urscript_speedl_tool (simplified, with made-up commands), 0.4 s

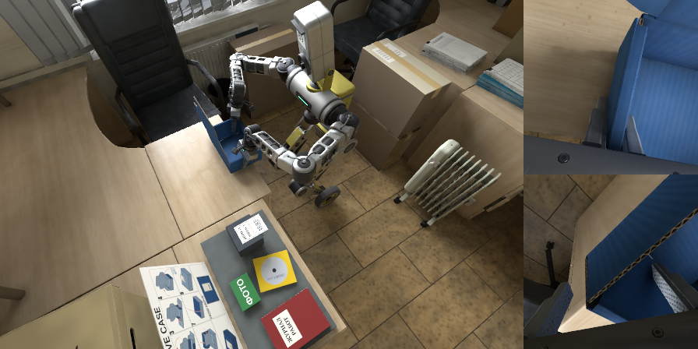R -184 1015 951, -22 97 -14, 0 -14 -99, 97. L -127 1033 699, -29 94 -17, -49 0 87, 9. Base. Camera 1806, -3 85 53, 100 4 0

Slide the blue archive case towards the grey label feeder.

right: speedl(in_tool([-0.138, 0.067, 0.056, -0.02, -0.19, -1.16]), a=5)
right: rq_move(32)
left: speedl(in_tool([0.000, 0.000, 0.000, 0.00, 0.00, 0.00]), a=5)
left: rq_move(240)
set_base([0.000, 0.000, 0.000])
